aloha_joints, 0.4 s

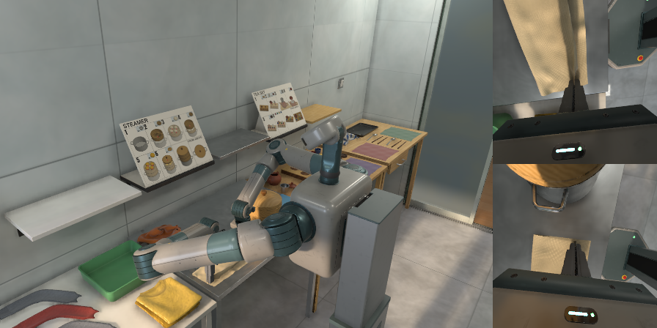R joints 90 18 -124 112 77 -71 8, 481 -111 19, 0 -21 -98, -100 0 0, 2. L joints 69 36 -96 117 -114 82 -7, 482 143 17, 0 0 -100, -100 0 0, 2. Torso joints 760. Base. Camera -455 1052 1126, 58 -71 -40, -77 -64 1
[1.199, 0.636, -1.672, 2.040, -1.990, 1.426, -0.120, 0.02, 1.565, 0.307, -2.160, 1.952, 1.349, -1.240, 0.132, 0.02, 0.760, 0.000, 0.000, 0.000]

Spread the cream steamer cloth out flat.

[1.204, 0.635, -1.668, 2.039, -1.980, 1.429, -0.123, 0.03, 1.571, 0.309, -2.157, 1.950, 1.360, -1.242, 0.123, 0.03, 0.760, 0.000, 0.000, 0.000]
